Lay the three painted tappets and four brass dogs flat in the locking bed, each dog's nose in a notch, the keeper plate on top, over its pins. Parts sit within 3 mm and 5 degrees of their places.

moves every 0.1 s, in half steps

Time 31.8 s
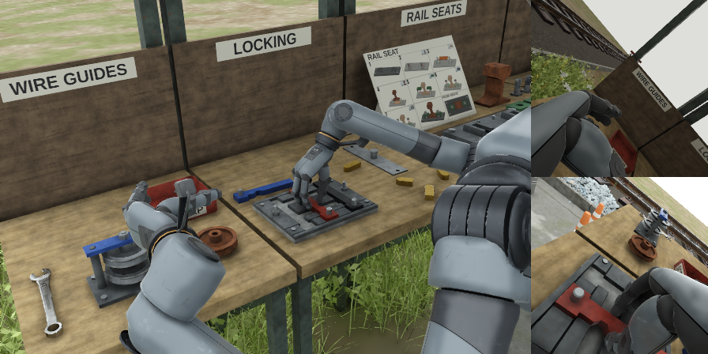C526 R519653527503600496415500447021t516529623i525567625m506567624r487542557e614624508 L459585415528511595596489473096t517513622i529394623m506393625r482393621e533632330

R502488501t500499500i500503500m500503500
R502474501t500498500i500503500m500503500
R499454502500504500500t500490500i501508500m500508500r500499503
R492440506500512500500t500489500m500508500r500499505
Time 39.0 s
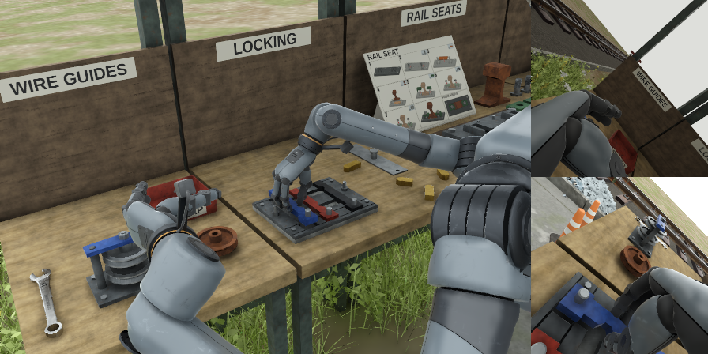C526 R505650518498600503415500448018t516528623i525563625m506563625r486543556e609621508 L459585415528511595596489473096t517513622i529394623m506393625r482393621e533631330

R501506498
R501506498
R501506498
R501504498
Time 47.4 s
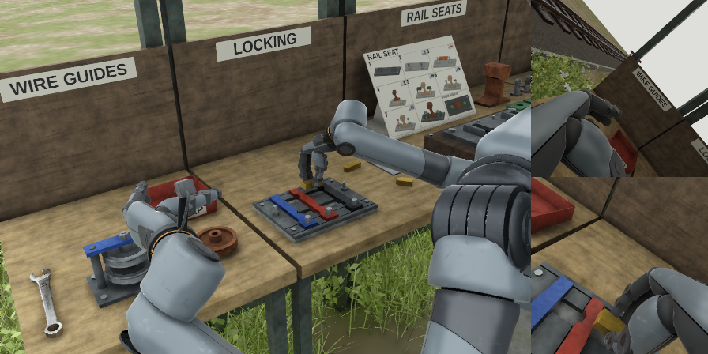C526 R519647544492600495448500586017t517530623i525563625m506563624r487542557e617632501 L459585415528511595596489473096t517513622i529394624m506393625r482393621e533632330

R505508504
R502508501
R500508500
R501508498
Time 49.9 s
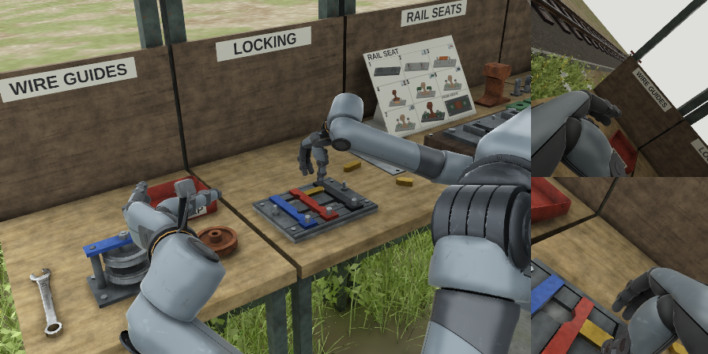C526 R520643545500600501448499586037t517520624i526573625m506573625r487541561e615629503 L459585414528511595596489473096t517513622i529394624m506393625r482393621e533632330

R554488569500494500500r500499505e542488525
R567496585500492500500e553486526
R575500594500492500500r500500502
R575500597500494500500
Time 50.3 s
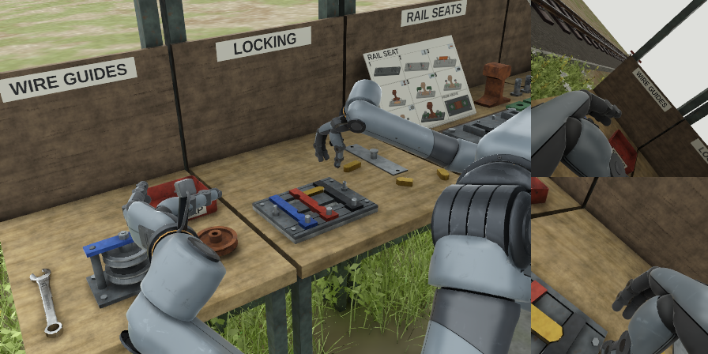C526 R535641564500600501443500582040t517519623i526575625m506575625r487540566e625626508 L459585415528511595596490473096t517513622i529394624m506393625r482393621e533632330

R575500597500494500500
R571500593500494500500
R561508577500494500500
R546518557500496500500
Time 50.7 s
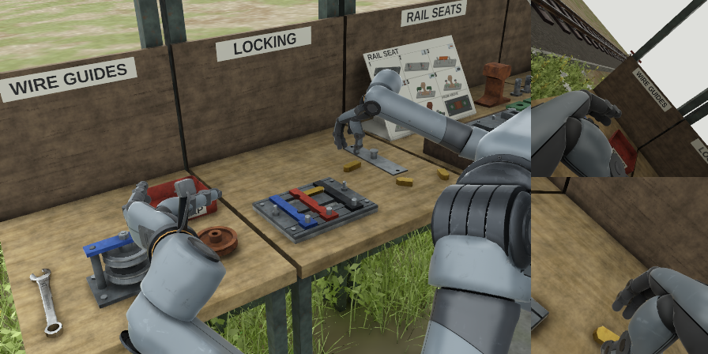C526 R549641581500600500440500580040t517519623i526575625m506575625r487540567e633622512 L459585415528511595596489473096t517513622i529394623m506393625r482393621e533632330

R527534533500498500500
R511546515
R502542504
R500526500
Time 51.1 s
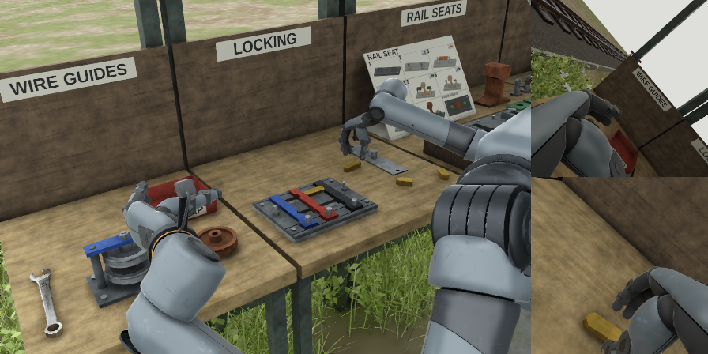C526 R554650588500600500439500579040t517519623i526575625m506575625r487540567e635623511 L459585415528511595596489473096t517513622i529394623m506393625r482393621e533632330

hold
hold
hold
R500500500
R499500502t500503500i500497500m500497500
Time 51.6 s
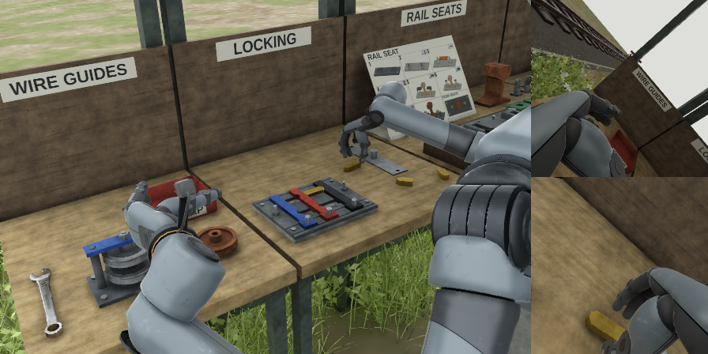C526 R554651587500600500439500579040t517519623i526575625m506575625r487540567e635624511 L459585414528511595596489473096t517513622i529394623m506393625r482393621e533632330

R493500502500496500500m500498500
R489502504500494497500t501508499i500495499m500496499r500500498
R492514504t500501500i500498500m500499500r500499500
R496524502m500499500r500500501
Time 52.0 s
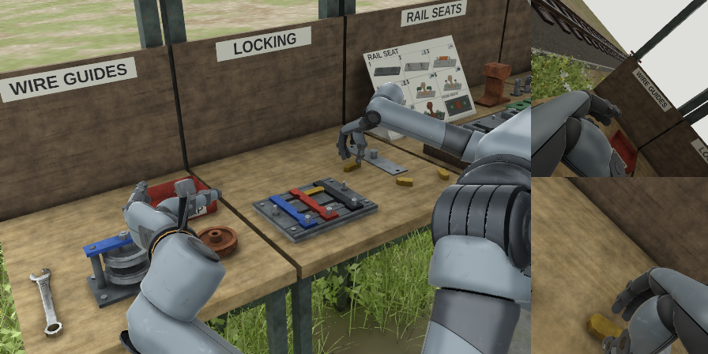C526 R552653588501600500437501577031t517524623i526571625m506572624r487540566e633623511 L459585414528511595596489473096t517513622i529394623m506393625r482393621e533631330

R500528500i500501500r500500501
R502524501
R500514500
hold
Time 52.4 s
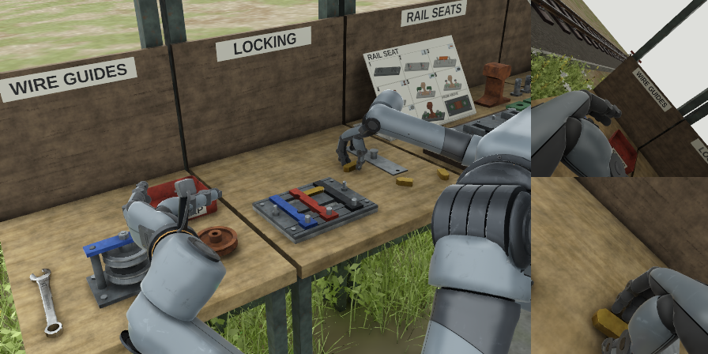C526 R552657588501600500437501577033t517522623i526572625m506572625r487540567e633624510 L459585415528511595596489473096t517513622i529394623m506393625r482393621e533632330

hold
hold
R500500500500498500500t500503500i500498500m500497500
Rt500508500i499492500m500492500
Rt500502500i500499500m500499500
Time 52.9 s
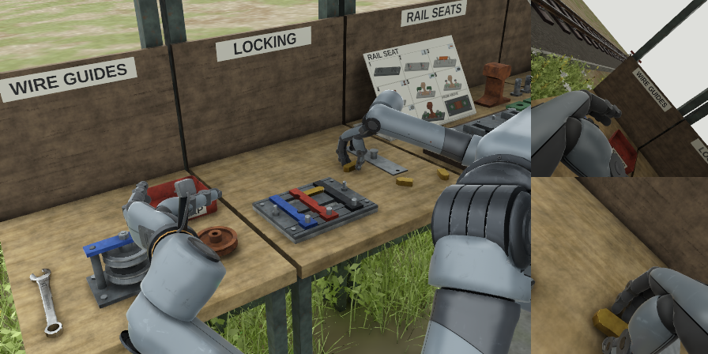C526 R552657588501600500436501577028t517524624i526569625m506569625r487540567e633624510 L459585415528511595596489473096t517513622i529394623m506393625r482393621e533632330

R500498500t500506499i500497499m500497499r500500499
Rt500503500i500497500m500496500r500500499
Rm500495500r500499500
Rt500502500m500496500r500500501
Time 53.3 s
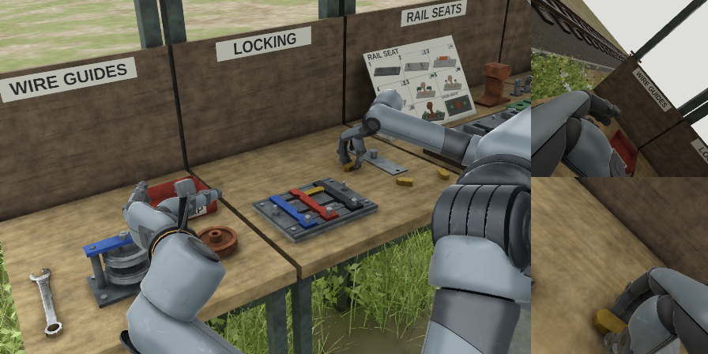C526 R552657588501600500436501577020t517528623i525565625m506565625r487540566e633624511 L459585414528511595596489473096t517513622i529394623m506393625r482393621e533632330

R500498500t500501500i500499500m500499500
R500490500t501507498i500498499m500497499r500501499
R500474500t501513497i500495499m500495498r500500497
R500448497t501516495i499493498m500493497
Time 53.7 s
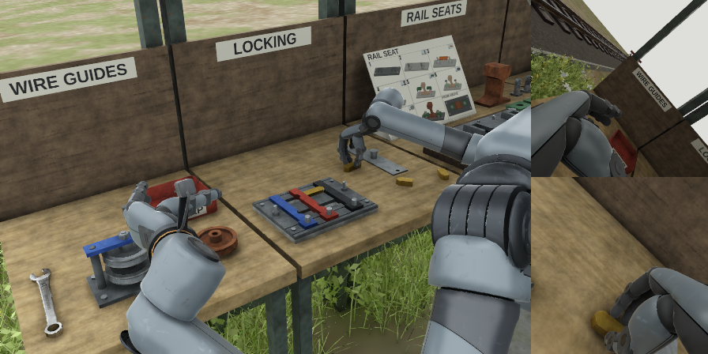C526 R552656588501600500436501577018t517530623i525564624m506564625r487540566e633623511 L459585415528511595596489473096t517513622i529394624m506393625r482393621e533632330

R496430489500502500500t501511497m500494498r500500497
R489440467501504498500t501507498i500495499m500495499r500500497
R478462440501504498500t499490504i500503502m500503503r500500503
R465484411503506497500t499492503i500503501m500503502r500500503
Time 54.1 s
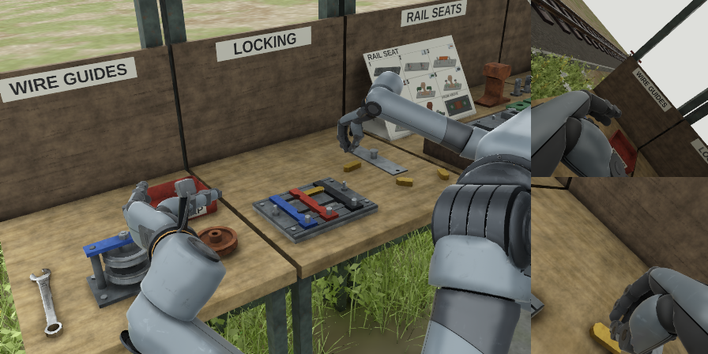C526 R549643581502600501438501578000t518542620i525558623m506556623r487540563e633623511 L459585415528511595596489473096t517513622i529394623m506393625r482393621e533632330

R458496394503508497500t499490503i500503501m500505502r500500504
R471500426
R491500474e500502500
R500500500498500499500
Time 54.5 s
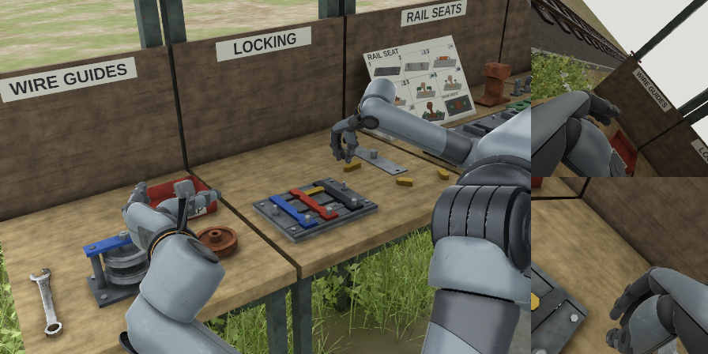C526 R543642566503600502441500581011t517533623i525561624m506561625r487540567e632627508 L459585414528510595596489473096t517513622i529394623m506393625r482393621e533632330

hold
hold
hold
R504496508t500495500i500505500m500504500
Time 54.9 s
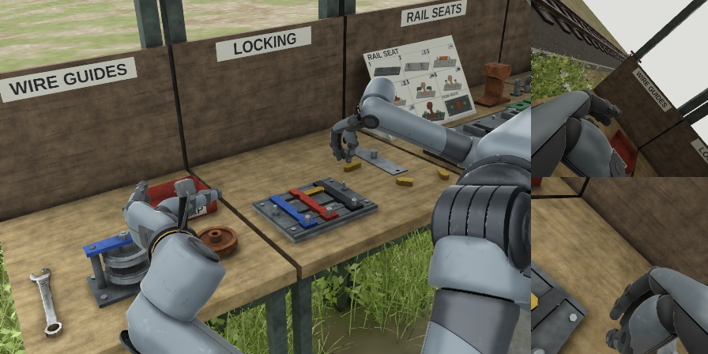C526 R544642567503600502441501581012t517533623i525561624m506561625r487540567e632626509 L459585415528511595596489473096t517513622i529394623m506393625r482393621e533632330

R509494520t500490500i501510500m500510500
R520494548499498502500t500487500i501513500m500513500
R531496573499496504500i501510500
R536502582499496504500t500494500
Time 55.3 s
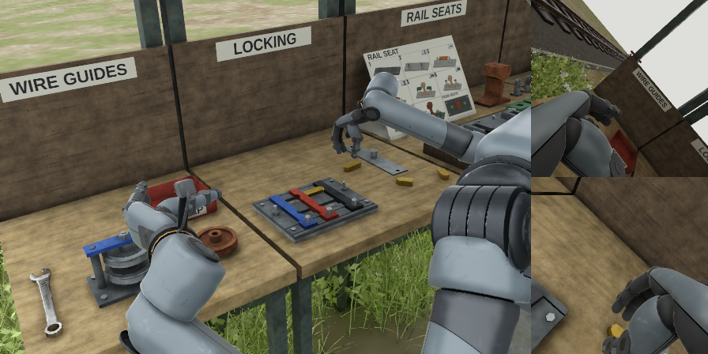C526 R547641576502600501440501580036t517521623i526573624m506573625r487540567e633624511 L459585414528511595596489473096t517513622i529394623m506393625r482393621e533632330

R534512575499498504500
R523532550
R511550525499498502500
R504546508
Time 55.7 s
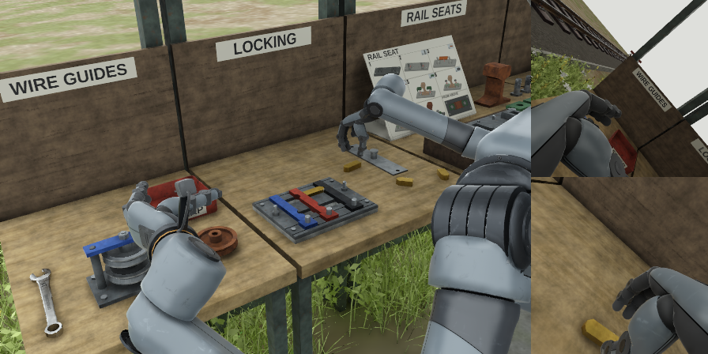C526 R552647588500600499438500579040t517519623i526575624m506575625r487540567e634622512 L459585415528511595596489473096t517513622i529394623m506393625r482393621e533632330

R502530501
hold
hold
R498500499
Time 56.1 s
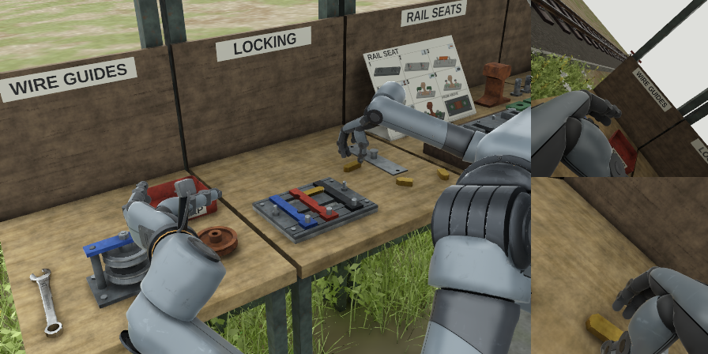C526 R553651588500600499438500579040t517519623i526575624m506575625r487540567e634623511 L459585414528511595596489473096t517513622i529394624m506393625r482393621e533632330

hold
R500500500
hold
R500506500m500499500
R497516500500502497500t500505500i500498500m500497499r500500499
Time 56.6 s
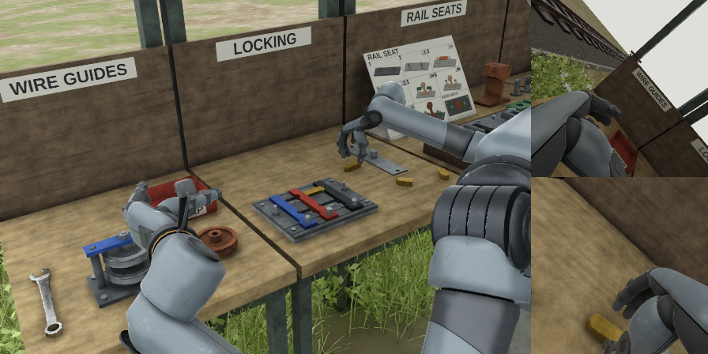C526 R552652588500600500438500579040t517519623i526575624m506575625r487540567e634623511 L459585414528511595596489473096t517513622i529394624m506393625r482393621e533632330

R497526500t500502500m500497500r500500499
R499526502t500502500i500499500m500499500
R500520500t500507499i500496500m500496499r500500498
R500510500t500501500i500500501m500499500r500500501
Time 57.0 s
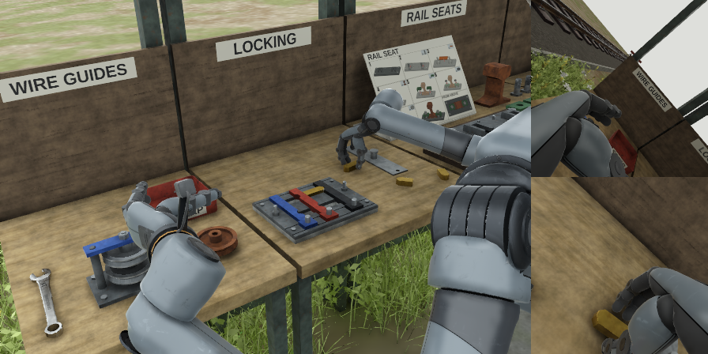C526 R552656588501600499439501579035t517521623i526573624m506572625r487540566e633624510 L459585415528511595596489473096t517513622i529394623m506393625r482393621e533632330

Rt500506499i500497500m500496499r500500499
Rt500497501i500499500m500501501r500500501
Ri500499500r500500501
Rt500502501i500495500m500496501
Rm500495500
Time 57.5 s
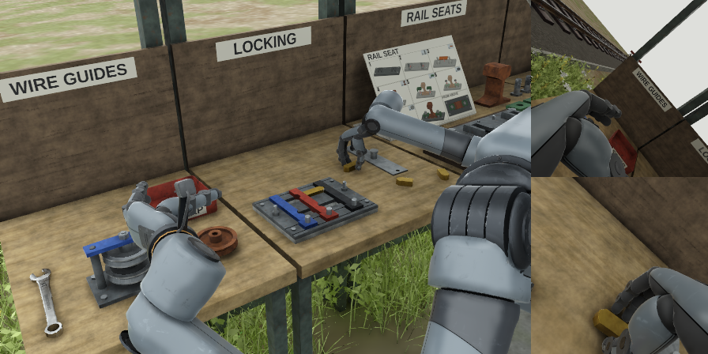C526 R552657588501600499439501579031t517523624i526570625m506570625r487540567e633625510 L459585414528511595596489473096t517513622i529394624m506393625r482393621e533632330

Rt500506500i499494500m500494500
Rt500505500i499495500m500494500
Rt500505500i500495500
Rt500502499i500498499m500498499
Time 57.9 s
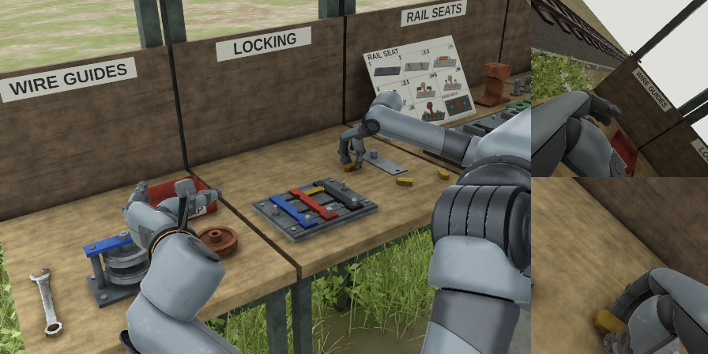C526 R552657588501600499439501579020t517528624i525565625m506564625r487540567e633624510 L459585415528511595596489473096t517513622i529394624m506393625r482393621e533632330

Rt501509498i500496499m500497498r500500498
Rt501515496i500494498m500494497r500500497
R500492500t501516495i499493498
R500482500t501516495i499491498m500492497r500500497
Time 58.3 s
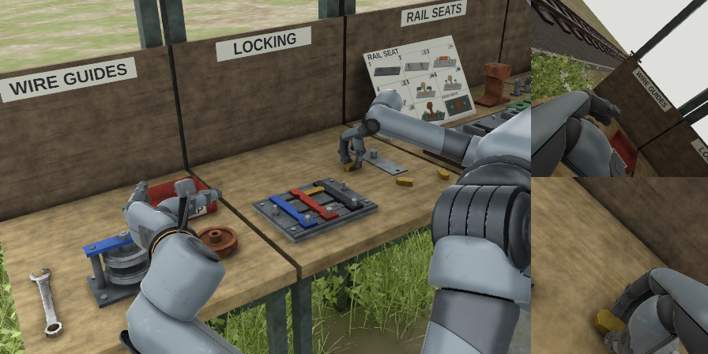C526 R552656588501600499439501579017t517530623i525564625m506564625r487540564e633624510 L459585415528511595596489473096t517513622i529394623m506393625r482393621e533632330

R498460499r500500497
R498434496m500491497r500500497
R494426479501502498500i499491497r500500497
R484446453
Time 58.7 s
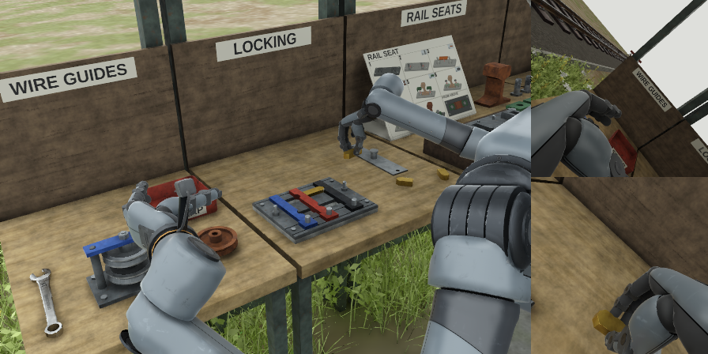C526 R551645586501600500439501579017t517530623i525563625m506563625r487540561e633622512 L459585415528511595596489473096t517513622i529394623m506393625r482393621e533632330

R470472423503504497500r500501497
R460490399503506497500
R454498383503506497500
R451500378503506497500m500492497r500501498e482524477
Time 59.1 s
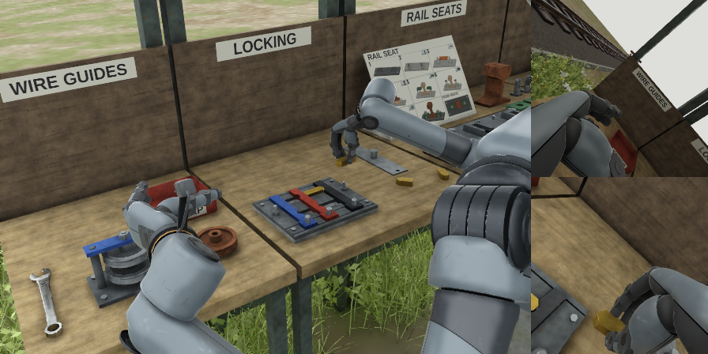C526 R542642563504600502443500582017t517530623i525563625m506563625r487541558e631627508 L459585415528511595596489473096t517513622i529394623m506393625r482393621e533632330

R451500375502506494500
R451500378502506494500
R453498385503506497500
R459500396503506497500
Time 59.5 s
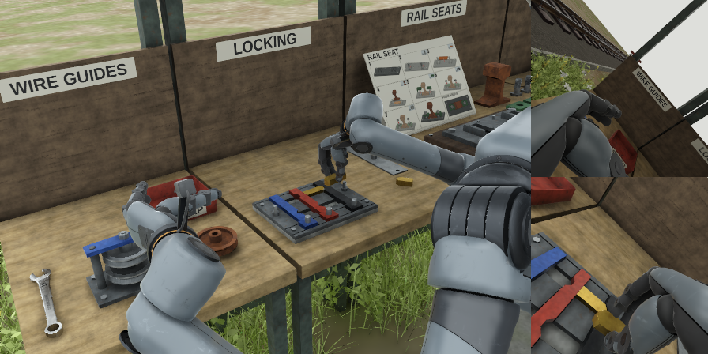C526 R532642537507600505447499585017t517530623i525563625m506563625r487542556e624632503 L459585415528511595596489473096t517513622i529394623m506393625r482393621e533632330

R470506420
R480518452500502497500
R491524480
R497522495
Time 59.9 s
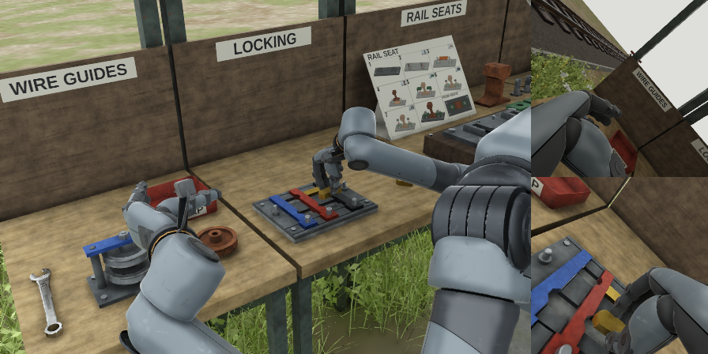C526 R528646528509599506448500586017t517530623i525563625m506563625r487542556e620634499 L459585414528511595596489473096t517513622i529394623m506393625r482393621e533632330

R500516500
hold
hold
hold
R499506502500500497500
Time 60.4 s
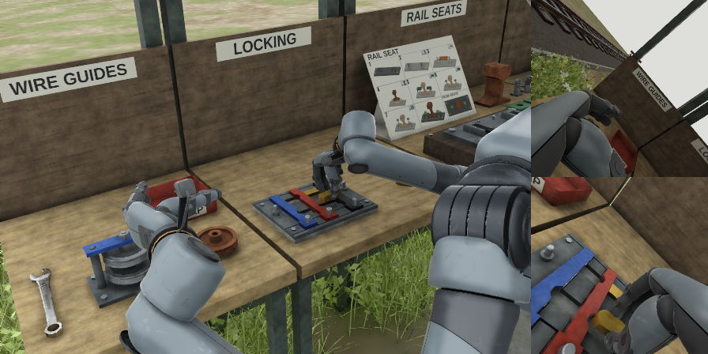C526 R528647528509599505448500586017t517530623i525563625m506563625r487542556e620634498 L459585415528511595596489473096t517513622i529394623m506393625r482393621e533632330

R499512502499500494500
R499512502t503516495r500501500
R500508500
R497506497
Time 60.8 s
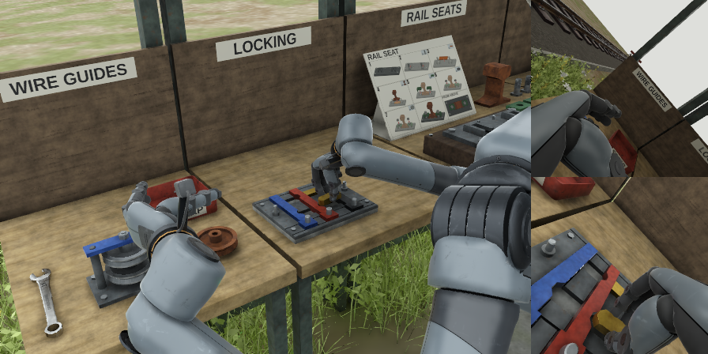C526 R528650529511599505448501586017t517530623i525563625m506563625r486542556e620634498 L459585415528511595596489473096t517513622i529394623m506393625r482393621e533632330

R495504496
R497502497499500504500
R502504501495500509500
R506506502493500512500
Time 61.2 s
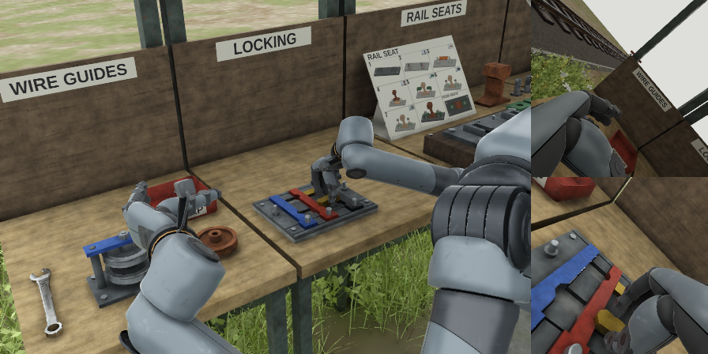C526 R528651528508600504448501586017t517530623i525563625m506563625r486543556e621635497 L459585415528511595596489473096t517513622i529394623m506393625r482393621e533632330

R506506502493500512500
R503506503496500507500
R502504501
hold
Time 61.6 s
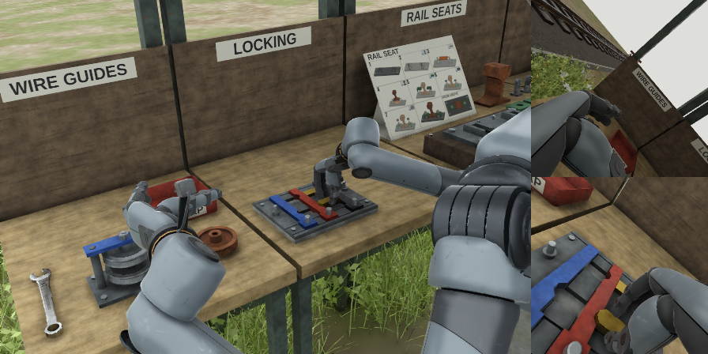C526 R528653528502600500448501585017t517530623i525563625m506563625r486543556e624637496 L459585415528511595596489473096t517513622i529394623m506393625r482393621e533632330

R500500500
R500500500
hold
Rt501512497i500494498m500494498
Rt500504499i500498499m500498499
Rt500499500i500501500m500501500
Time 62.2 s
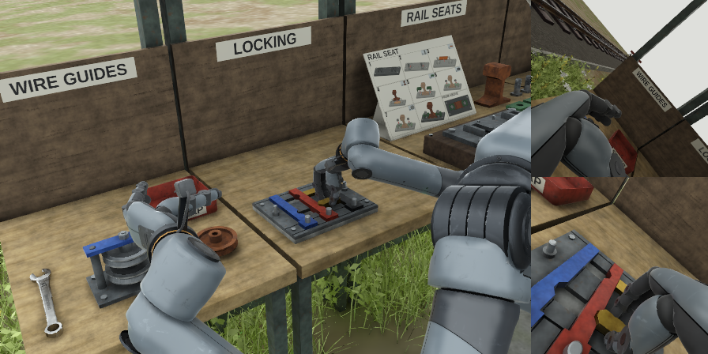C526 R528653529503600500448501585018t517529624i525564625m506563625r486543556e624637496 L459585415528511595596489473096t517513622i529394624m506393625r482393621e533632330

Rt500499500i500501500m500501500
Rt500498500i500502500m500502500
R501488498t500498500i500503500m500502500e501494508
R503474500t500495500i501506500m500506500r500499502
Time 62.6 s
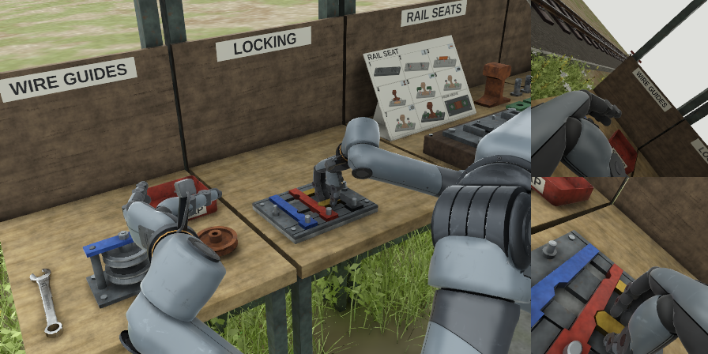C526 R528653528503600500448501585021t517528624i525565625m506565625r486543556e624636497 L459585414528511595596489473096t517513622i529394623m506393625r482393621e533632330

R506454502500502500500t500491500i501509500m500510500r500499505
R512442507500506500500r500497507
R536454520500518500500r500498507
R566476534499530502500r500499505
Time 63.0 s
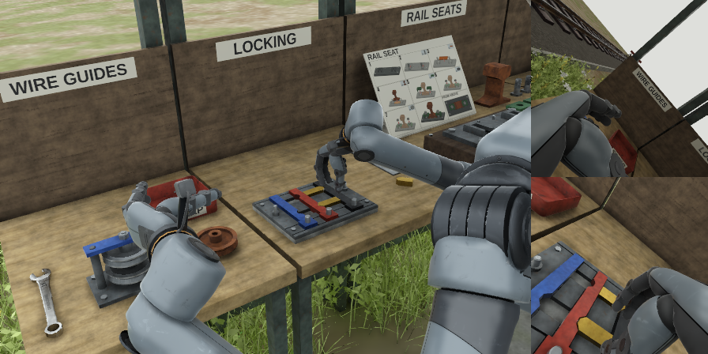C526 R530643530502600501451501587038t517520624i526574625m506574625r487541562e623635499 L459585414528511595596489473096t517513622i529394623m506393625r482393621e533632330

R592492549499542502500r500500503
R609498560500552500500
R616500563500556500500r500500501e552506494
R618502562500556500500e549504494
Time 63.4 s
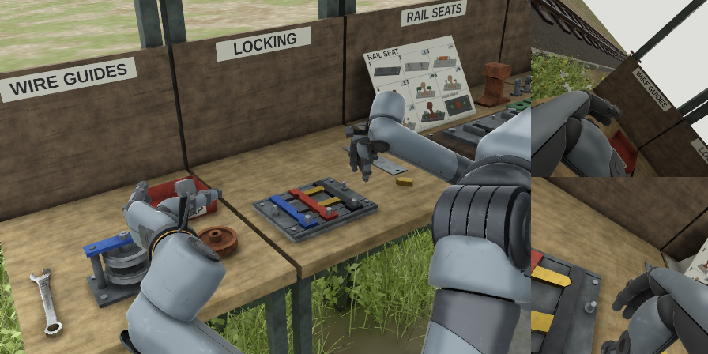C526 R554641542501600499488501599040t517518624i526575625m506575625r487540566e633637497 L459585414528511595596490473096t517513622i529394623m506393625r482393621e533632330

R618502562500556500500e543504492
R613502561500556500500e535504493
R600506555501548498500e529502493
R581514544501538498500e525502492
